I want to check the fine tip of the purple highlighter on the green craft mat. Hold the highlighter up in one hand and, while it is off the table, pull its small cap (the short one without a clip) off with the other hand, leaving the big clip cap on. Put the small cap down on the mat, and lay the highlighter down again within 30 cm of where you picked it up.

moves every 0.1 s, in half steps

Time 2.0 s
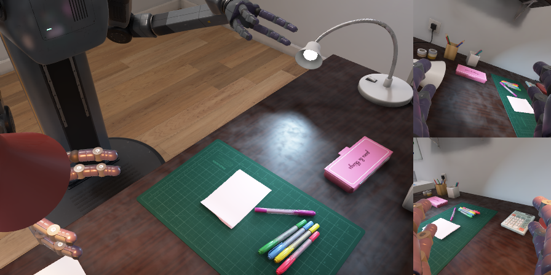C542 R445624345598507482481502402151t522413676i522587676m478587676r478413676e341667446 L543617489556507417425462446151t522588676i522412676m478412676r478588676e413652577

hold
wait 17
R503500501t500501500i500499500m500499500r500501500 L498500494501500502500t500499500i500501500m500501500r500499500
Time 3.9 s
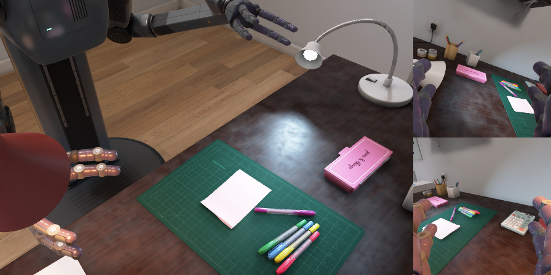C542 R445624345598507482481502402151t522413676i522587676m478587676r478413676e341667446 L543618489556507418425462446151t522588676i522412676m478412676r478588676e413652577

R510500504504496505500t500509500i500491500m500491500r500509500 L489502461509500511500t500491500i500509500m500509500r500491500
R519500510508492510500t500512500i500488500m500488500r500512500 L478504425515502522500t500488500i500512500m500512500r500488500e561488542
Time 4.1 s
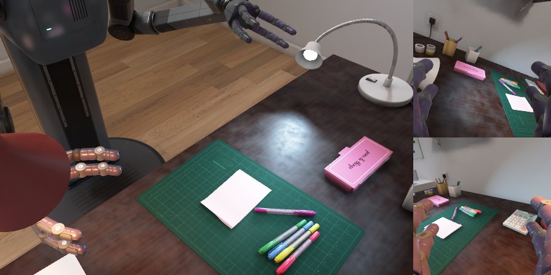C542 R447624346598510484483504401144t522418676i522581677m478581677r478419677e341667445 L541618483555514418427460444145t522582676i522418676m478418676r478582676e416651580

R523502510511490511500t500511500i500489500m500489500r500511500 L477510406520502527500t500489500i500511500m500511500r500489500e584510509
R526504511513490510500t500508499i500490499m500490499r500510499 L481516400520500528500t500492500i500511500m500511500r500489500e607520491
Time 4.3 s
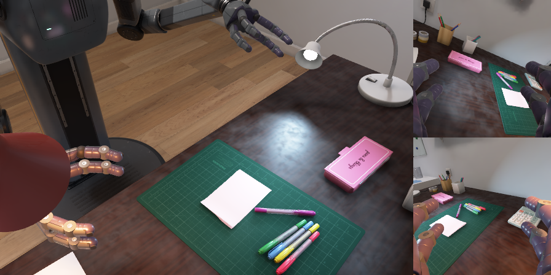C542 R449625347598514488487508401130t522426676i522574676m478574676r478426676e341666441 L538620472553525419431456442130t522575676i522425676m478425676r478575676e424652581

R528504510512490513500t500505500i500489500m500489500r500511500 L484520398523498530500t500495500i500511500m500511500r500489500e629514484
R526506511512490513500t500505500i500489500m500489500r500511500 L488522401523498530500t500495500i500511500m500511500r500489500e644508471
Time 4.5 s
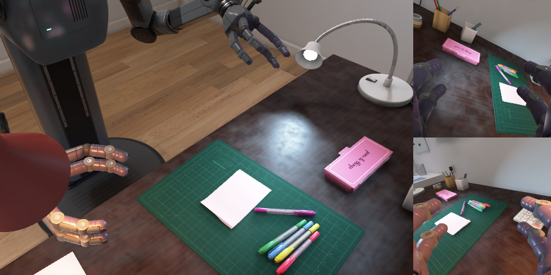C542 R453626348598519493490511401119t522429676i522567676m478567676r478433676e342666437 L537623461550537422437454438119t522571676i522432676m478432676r478568676e438653580

R526506511511490511500t500506500i500488500m500488500r500512500 L492522406522498528500t500494500i500511500m500511500r500489500e644502456
R523506510509492511500t500508500i500489500m500489500r500511500 L493524410522496528500t500493500i500511500m500511500r500489500e636498442
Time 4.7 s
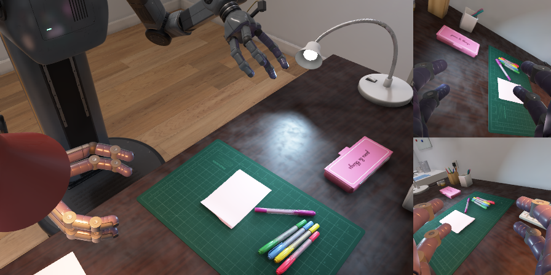C542 R455627350597523497493515401108t522433676i522560676m478560676r478440676e343665434 L536626451547548426442453433109t522567676i522439676m478439676r478561676e453654575

R521506509509492511500t500508500i500489500m500489500r500511500 L495522414521496524500t500492500i500512500m500512500r500489500e633480445
R521506509510492509500t500509500i500488500m500488500r500512500 L495522420518498523500t500492500i500512500m500512500r500488500e634456463
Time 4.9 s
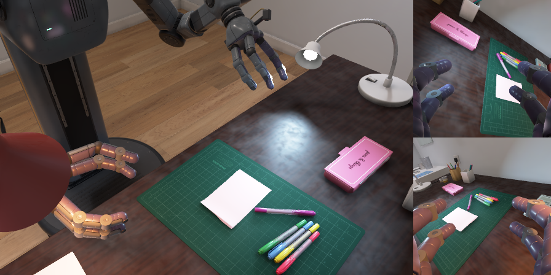C542 R458627351596527500495519402097t522438676i522554676m478554676r478446676e344664430 L535629442544557430448453429097t522562676i522446676m478446676r478554676e467652569

R521506509508494510500t500509500i500488497m500488497r500512497 L498524425518498523500t500491500i500512498m500512498r500488498e629442467
R518506508508494510500t500509500i500488491m500488491r500512491 L501524428517498521500t500491500i500512491m500512491r500488492e605454444
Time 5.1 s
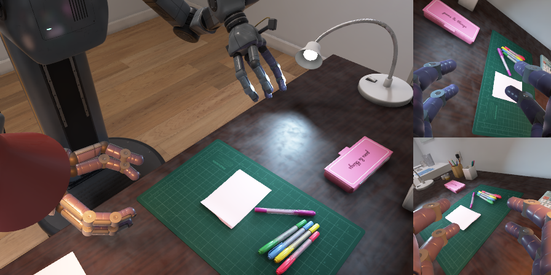C542 R460628352595531503497521402082t522444676i522546674m478546674r478454674e345664427 L535632434540565435453454425084t522557676i522454675m478454675r478547675e481646565

R518506508508494510500t500509500i500488484m500488484r500512484 L502524430516498519500t500491500i500512485m500512485r500488486e573478420
R518508506508494510500t500509499i500488483m500488483r500512483 L500526426517496521500t500491500i500512483m500512483r500488483e551492403
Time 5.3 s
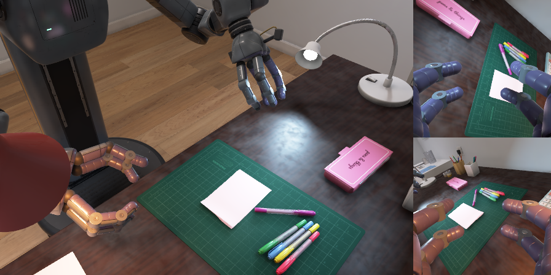C542 R462629353594534507498525403068t522450676i522537664m478537664r478463664e346663425 L535635426536572440457456421069t522551676i522463665m478463665r478538665e490644557

R518508508508492510500t500512491i500490489m500490489r500510489 L500528422518496523500t500489492i500510488m500510488r500489487e541492388
R521508509509492511500t500512485i500490495m500490495r500510495 L502530415520496522500t500488486i500510494m500510494r500490493e531490381
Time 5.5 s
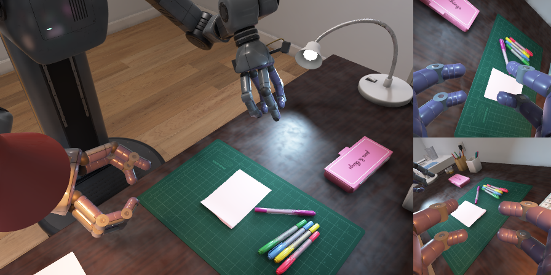C542 R464630354592537511500528404053t522458671i522531657m478531657r478469657e347662422 L535638418530579447463458417055t522543672i522469657m478469657r478531657e494643544

R516506507506496508500t500512483r500509499 L506536409522494521500t500488482i500509498m500509498r500491498e526484373
R507502501t500510488i500494499m500494499r500506499 L508538404522492523500t500488487i500505500m500505500r500495500e518476369
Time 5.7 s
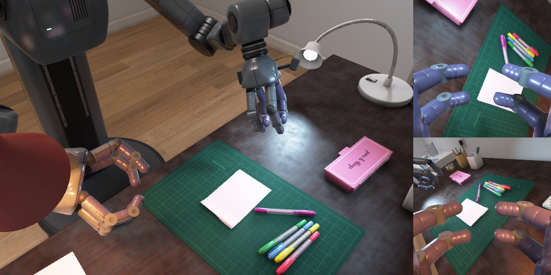C542 R466631355591540512500529404041t522466659i522526656m478526656r478475656e348661419 L536643407524586455468463413041t522535660i522475656m478475656r478525656e497641530

Rt500508494i500496500m500496500r500504500 L508538404523492525500t500491493i500505500m500505500r500495500e512468370
Rt500507498 L511538405522492523500t500493498e504458373
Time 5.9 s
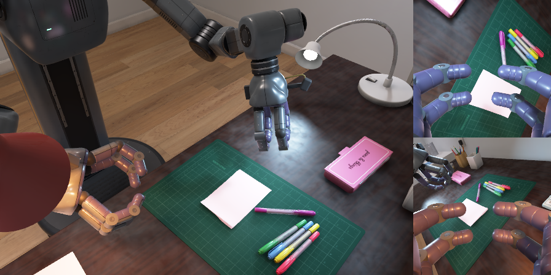C542 R466631354591540512500529404035t522470656i522524656m478524656r478477656e348661419 L537646400519590462473467409035t522530656i522476656m478476656r478524656e499637515

Rt500507500r500501500 L513540415521492520500t500493500e499452386
Rt500504499i500497498m500497498r500503498 L513536426519492516500t500496499i500503499m500503499r500497499e494448401
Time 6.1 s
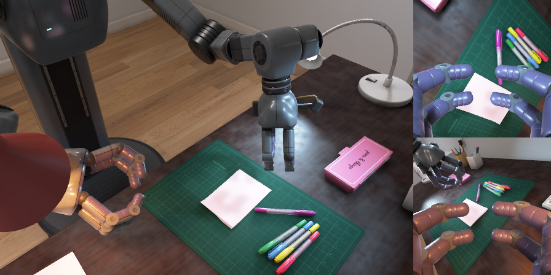C542 R466631354591540512500529404028t522475656i522523656m478523656r478477656e348661419 L538652388511596473480475405027t522525656i522478656m478478656r478522656e499632502

Rt500501500i500499500m500499500r500500499 L513534432517494515500t500499500i500501500m500501500r500499500e491444409
Rt500502499i500495498m500495498r500504498 L513528443513494512500t500497498i500505498m500505498r500495498e490446424
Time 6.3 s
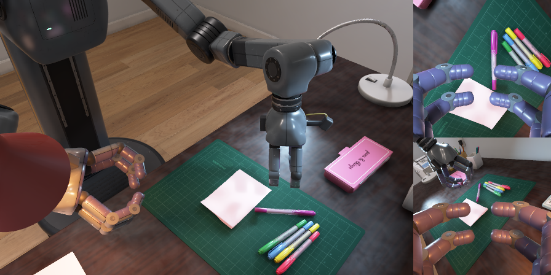C542 R466631354591540512500529404027t522476656i522522655m478522655r478479655e348661419 L539656381505598480483481403026t522524656i522479656m478479656r478521655e498625491

Rt500501501i500501501m500501501r500499501 L512524456510496509500t500491495i500514493m500514493r500486493e491454441
L512522465509496507500t500498501i500499501m500499501r500501501
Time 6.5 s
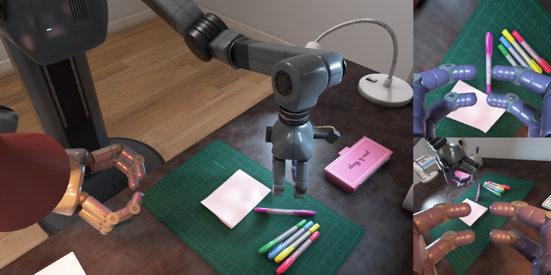C542 R466631354591540512500529404024t522477656i522520655m478520655r478479655e348661419 L540658377502599484485485402013t522519653i522487652m478487652r478513652e497619484

L512522465507496508500t500501502
L511520463507496506500i500491504m500491504
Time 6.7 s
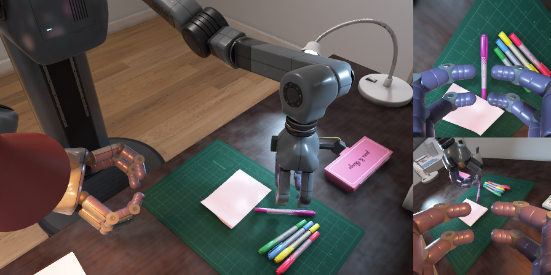C542 R466631354591540512500529404026t522477656i522522656m478522656r478478656e348661419 L541660374500599487487487402019t522520655i522482655m478482655r478518655e496612478

L505514476506496504500r500504501
L501506491
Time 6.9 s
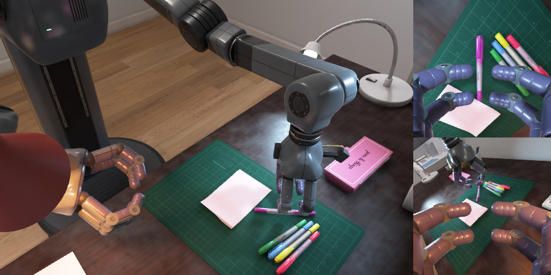C542 R466631354591540512500529404026t522477656i522522656m478522656r478478656e348661419 L542662371498600491488490401023t522522656i522479656m478479656r478521656e494605473

L502502499497500499500
hold
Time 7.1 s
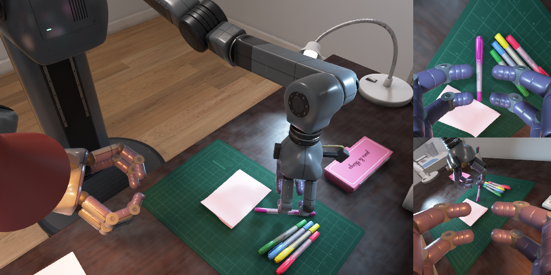C542 R466631354591540512500529404026t522477656i522522656m478522656r478478656e348661419 L542662372498599490488490401024t522522656i522478656m478478656r478521656e494605473

hold
hold
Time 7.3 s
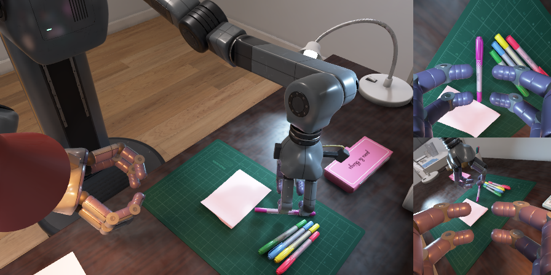C542 R466631354591540512500529404026t522477656i522522656m478522656r478478656e348661419 L542662371499599490488490401024t522522656i522478656m478478656r478521656e494605473

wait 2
L500500500
L499500498
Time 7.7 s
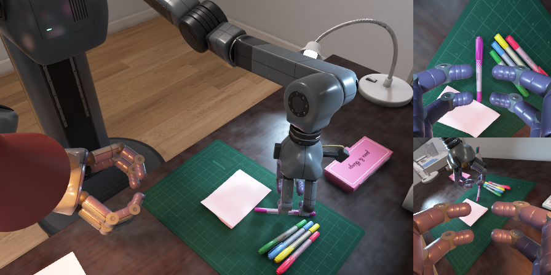C542 R466631354591540512500529404026t522477656i522522656m478522656r478478656e348661419 L542662371499599489488489401024t522522656i522478656m478478656r478521656e494606473

hold
hold
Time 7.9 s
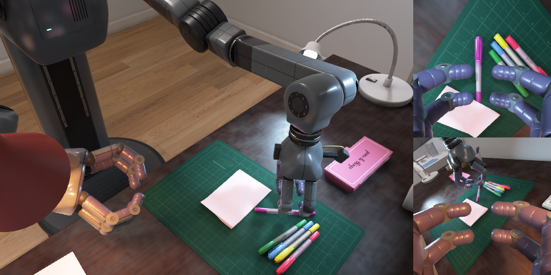C542 R466631354591540512500529404026t522477656i522522656m478522656r478478656e348661419 L542662371499599490488489401024t522522656i522478656m478478656r478521656e494605473

L485524506
L473546509e504538526
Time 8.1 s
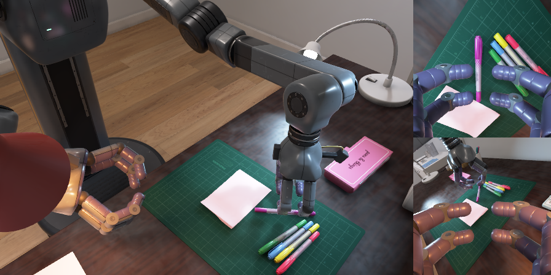C542 R466631354591540512500529404026t522477656i522522656m478522656r478478656e348661419 L541663371499599489488489401024t522522656i522478656m478478656r478521656e494608474

L478554509e509526522
L492542506500498500500e507510512
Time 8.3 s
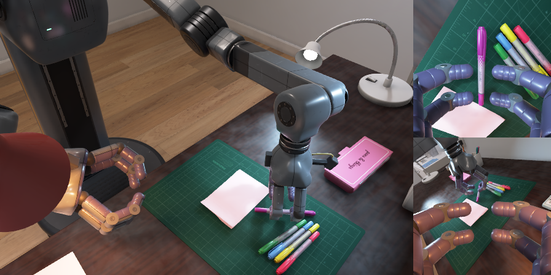C542 R466631354591540512500529404026t522477656i522522656m478522656r478478656e348661419 L538669372499599490488490401024t522522656i522478656m478478656r478521656e495611476

L497532503e504504505
L500520500e503498501
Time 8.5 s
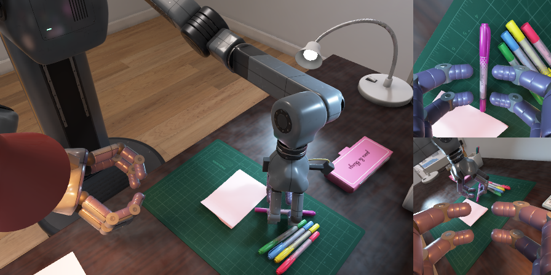C542 R466631354591540512500529404026t522477656i522522656m478522656r478478656e348661419 L538673373499599490489490401024t522522656i522478656m478478656r478521656e495611477

L500510500e504496498
L500502500e502498499
